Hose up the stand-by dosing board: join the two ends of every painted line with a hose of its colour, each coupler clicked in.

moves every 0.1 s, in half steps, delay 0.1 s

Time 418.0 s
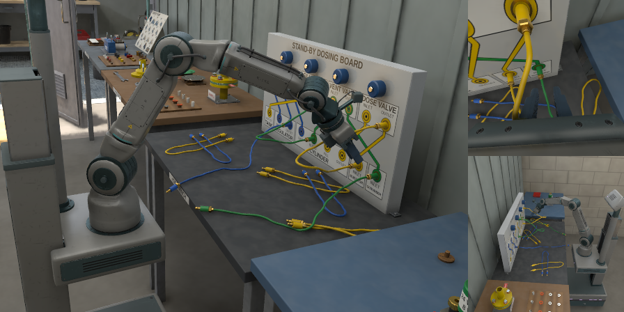C522 R584607529561578513522499403025e463545534

R425420457495520505500
R420430466497526505500
R414442477497532507500
R413464494497536507500
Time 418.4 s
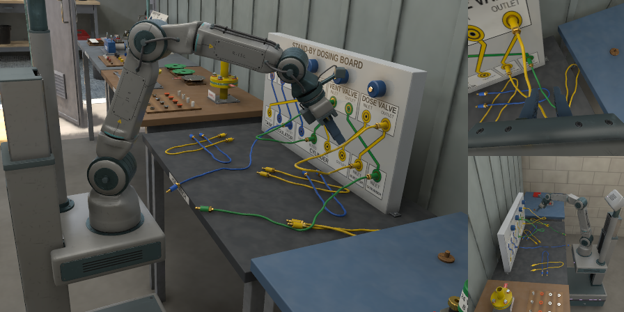C522 R570594522560580503508498400025e451540536

R418482505495538507500
R424500516497540507500
R429510521497542507500
R432518527499540504500
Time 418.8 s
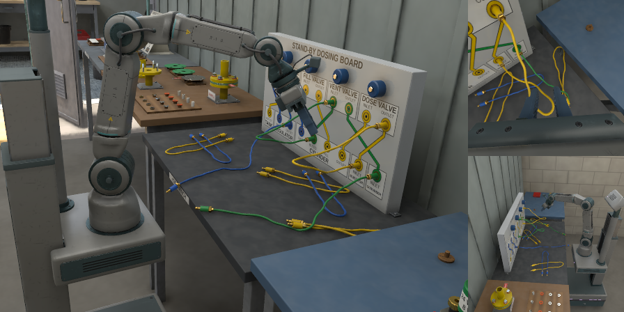C522 R552591524554582484478495403025e433536539

R433524533499540504500
R435530534501540504500
R436534536501542504500
R438536538501542504500
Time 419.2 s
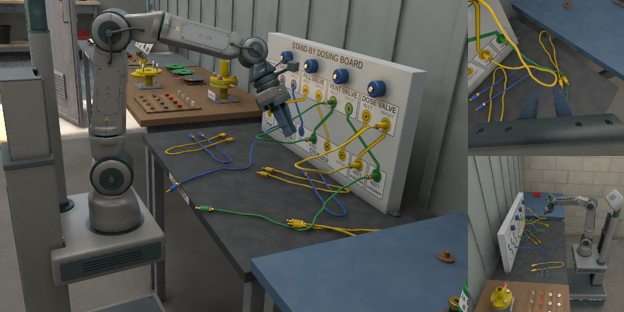C522 R540596530547583472456495410025e427536539

R439538542499540504500
R441540544501540504500
R439542542501540504500
R438542540501542504500
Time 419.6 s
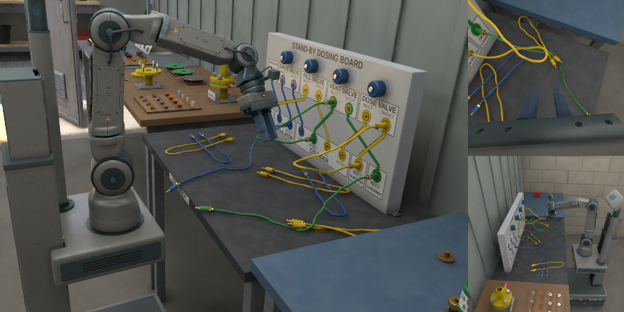C522 R528603538536584460433494426025e424536540

R440542538501542504500
R440540538502540502500
R439538534502540502500
R437538532503540504500
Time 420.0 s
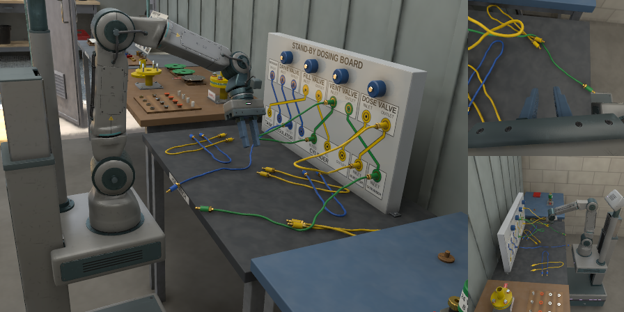C522 R514613547520585452413493451025e426536542

R438536530503540504500
R436534526503540504500
R435532524503540504500
R437532520503542504500
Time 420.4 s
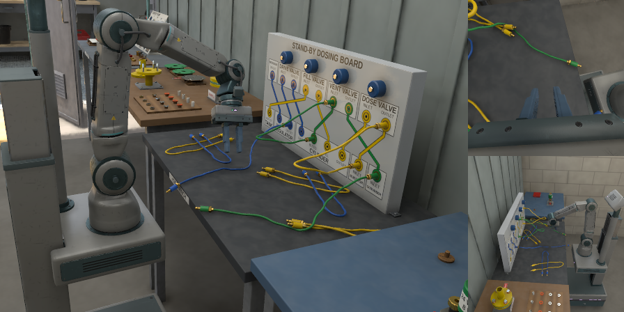C522 R503619552507586450404492473025e427536543

R436530518503540504500
R435528512502540502500
R432526507504540501500
R433522500504540501500
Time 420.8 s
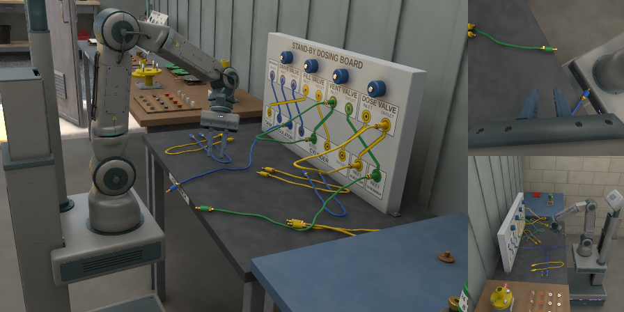C522 R490625555492587452400491501025e428536543

R432518496505540503500
R431516490504540501500
R430516487504540501500
R430516485506540501500
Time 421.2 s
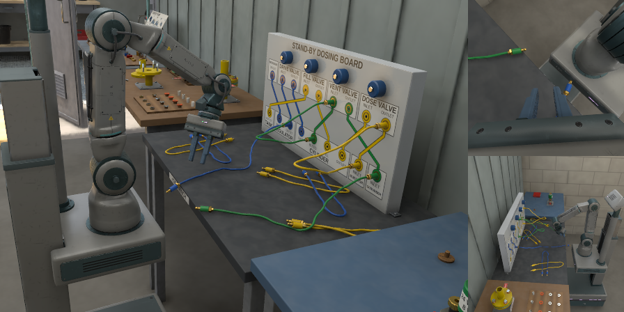C522 R477629554478589459405490528025e423535541

R435518488506540501500
R441524491504540499500
R450534495502540500500
R464548505502540502500
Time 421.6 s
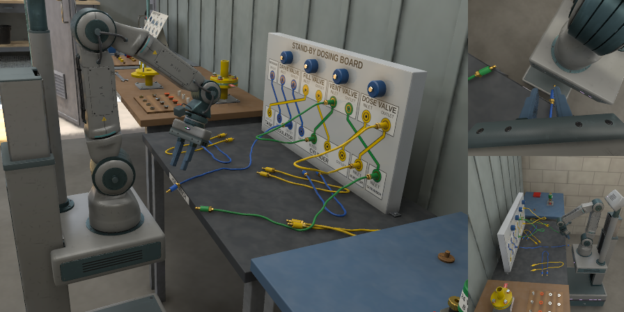C522 R464633552468590470416488553025e415536538

R479556510502538502500
R492542510500524500500
hold
hold
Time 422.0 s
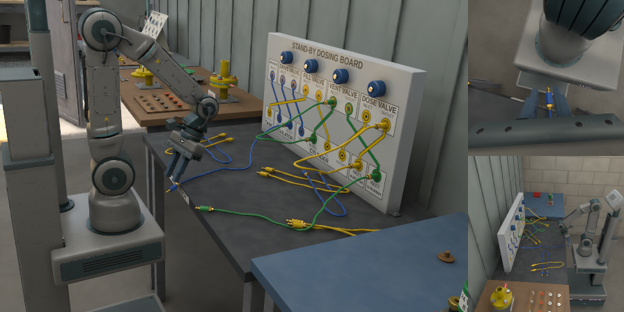C522 R460642554462590478429487569025e418535539

R502498500502500500500
R502500500
hold
R501512506
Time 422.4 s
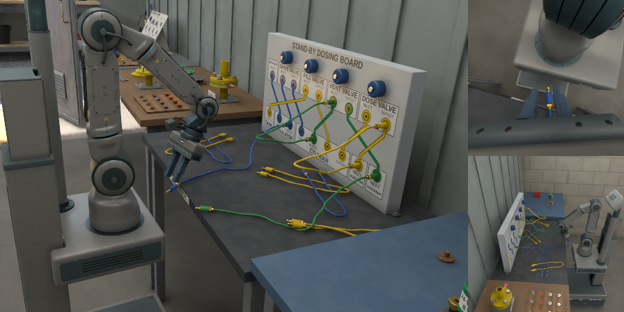C522 R460642554463590478429487569025e418535539

R501530514498502500500
R502542520
R503542516
R504532509
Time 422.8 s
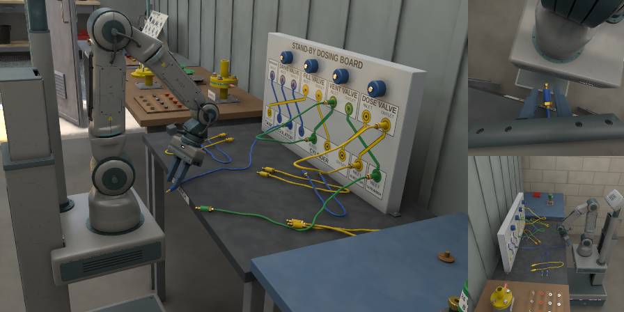C522 R460648556462590478430488570025e424536541

R501518504
R500508502
hold
hold
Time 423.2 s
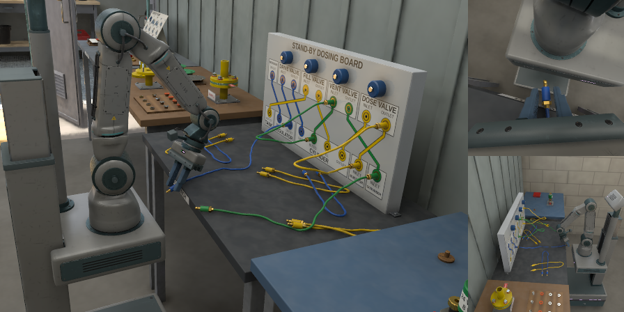C522 R461652557462590478430488570025e428536543

R500500500500500500475
hold
hold
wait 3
R499460496
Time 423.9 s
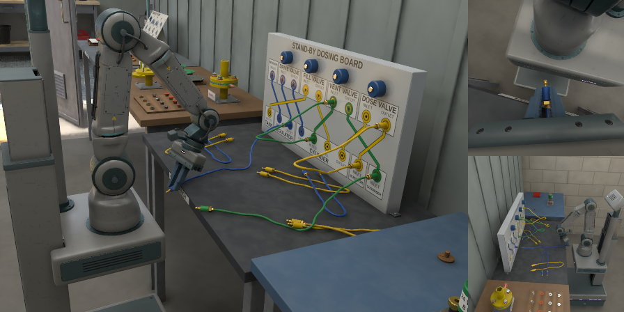C522 R461652557462590478430488570013e428536543

R501420492500498500500
R505396493500492500500
R516398499498482502500
R530406511496472503500
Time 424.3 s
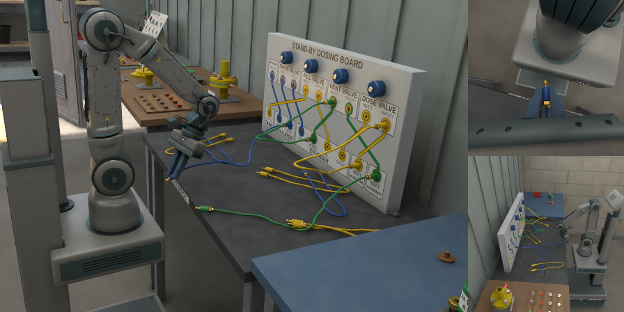C522 R461639556463590477428488569013e418535539

R538418519494464503500
R545430524494460501500
R546438526496458501500
R546442526496458501500
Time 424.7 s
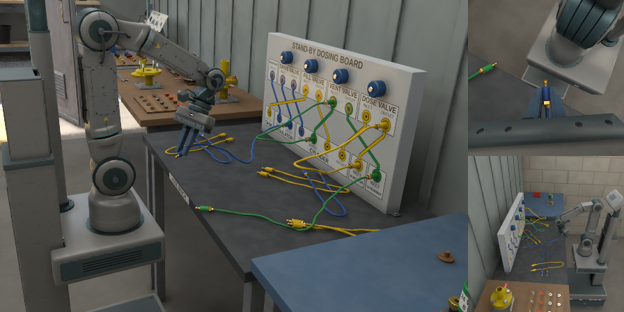C522 R468622559468589467415489551013e416536539

R546442528496458501500
R546442528496458499500
R546442526496460499500
R544444526496460499500
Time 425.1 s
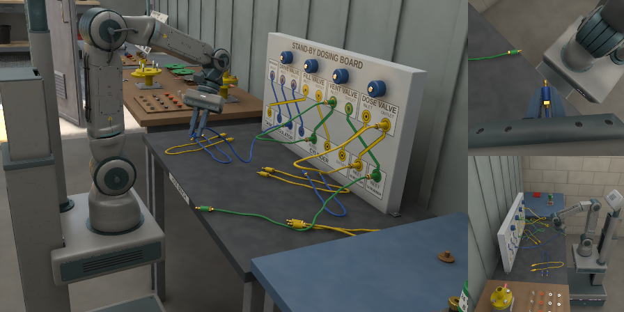C522 R477610565479588457404489525013e420535541

R544446528496460499500
R543448533496458499500
R541450535498458498500
R540454537497460496500
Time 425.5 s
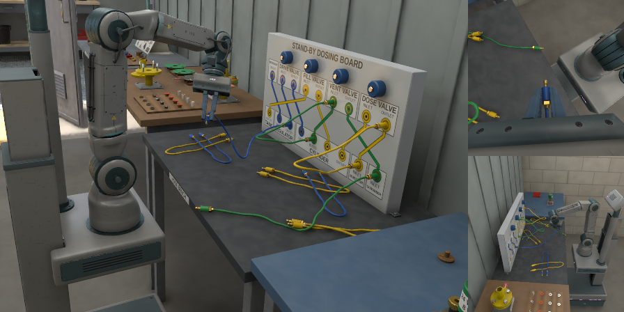C522 R486599571493587450400491497013e424536543

R538456538497460496500
R536458542497460496500
R535460546497458496500
R533464549497460496500
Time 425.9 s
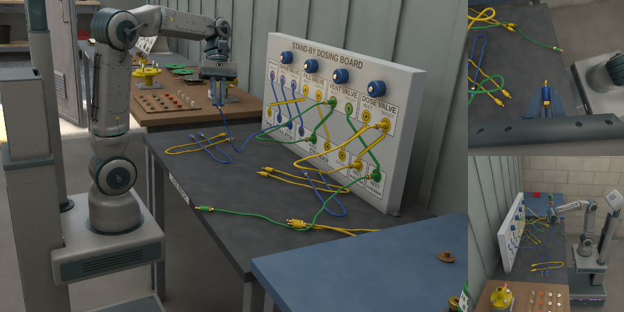C522 R494589580511585449406492466013e428536546

R530468551497460496500
R529472556497460496500
R527474558499458496500
R524478563499458496500
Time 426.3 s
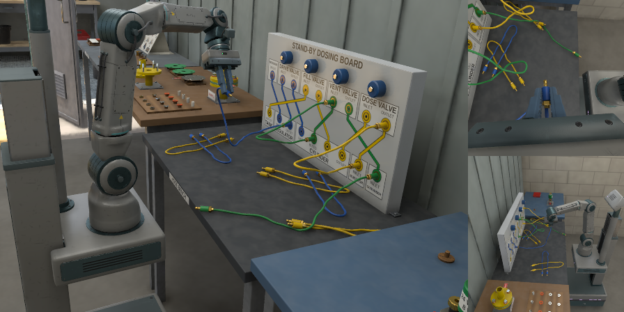C522 R500583590527584453419493442013e431537549

R522482565499460496500
R521486569499460496500
R519488572499460496500
R517492572499458496500
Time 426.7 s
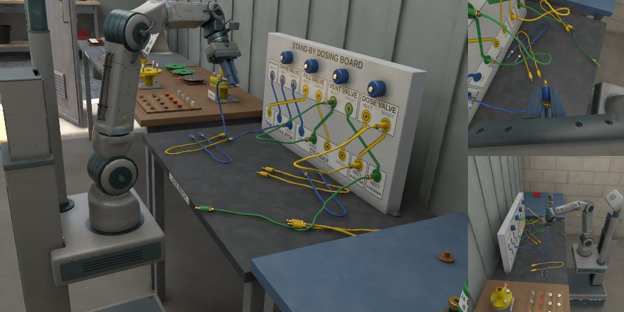C522 R504579602540583461436494424013e433537552

R516494576501458496500
R518496576501460496500
R518498574501460496500
R520502574501458496500
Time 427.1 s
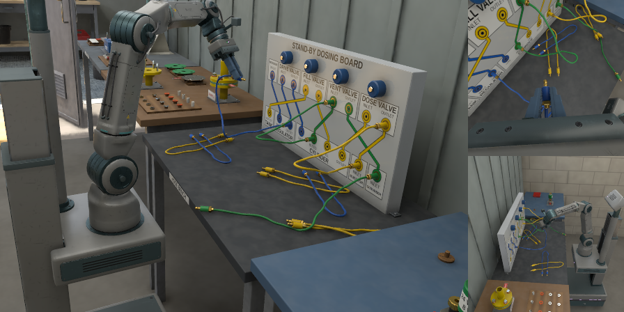C522 R508578617552581473460496409013e436538556

R520502574503458495500
R523506571503460495500
R523510571503460495500
R525514569503458495500
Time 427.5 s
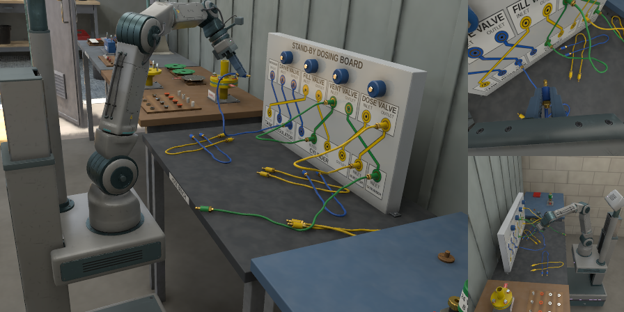C522 R513579633560580492490497401013e440540560

R529518566504458497500
R532524563504460497500
R536528562504460497500
R545530567504460497500e545516514
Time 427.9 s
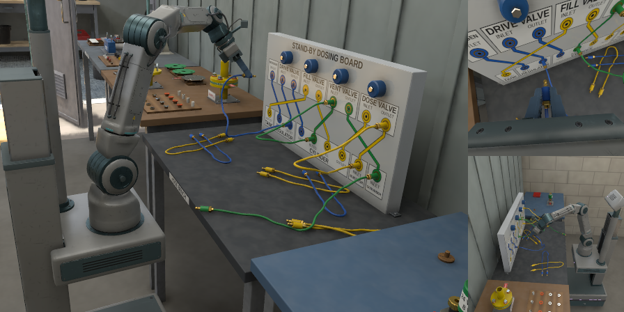C522 R518582645562578508515499401013e443541561

R557530567504462497500
R570526560504474497500
R570520550502484498500
R548510530
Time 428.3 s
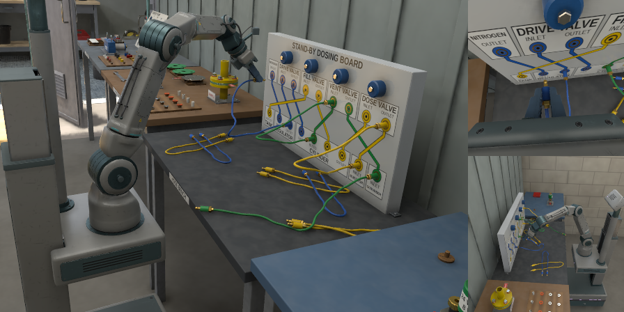C522 R529588658559577525539500408013e453545566

R521504512
hold
hold
hold
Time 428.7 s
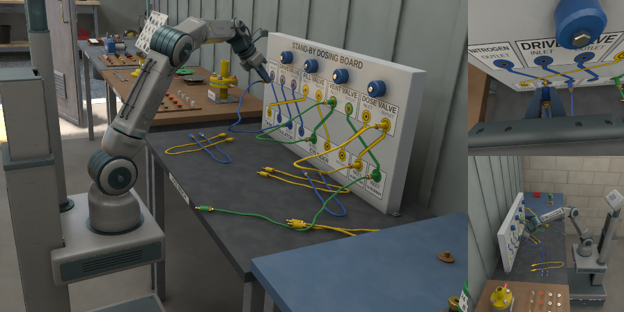C522 R535589662559576526541500409013e458549570

R518496507500498502500
R535494516
R542496521498498502500
R534498518
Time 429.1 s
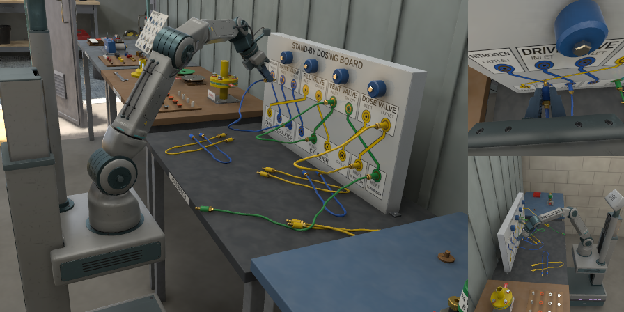C522 R538589663558577527542500409013e461551571

R529496515502500498500
R531500515503500495500
R534500516503500493500
R534496516505500493500
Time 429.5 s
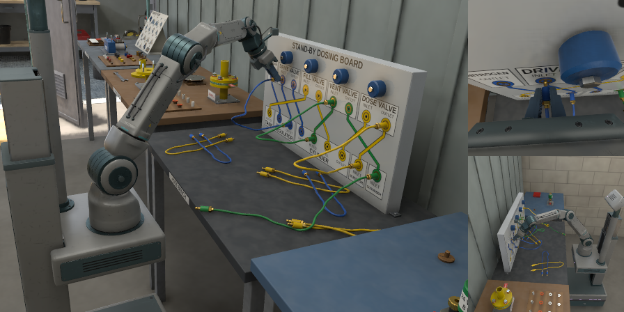C522 R545589666558577527542500409013e466555576

R527498513505498493500
R520498510
R496496501502498500500
R480496493499498504500
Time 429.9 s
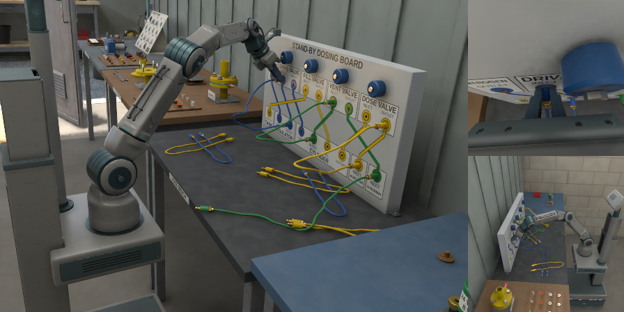C522 R547589667559576527542499409013e467557578

hold
R487498494499500504500
R489498496
hold
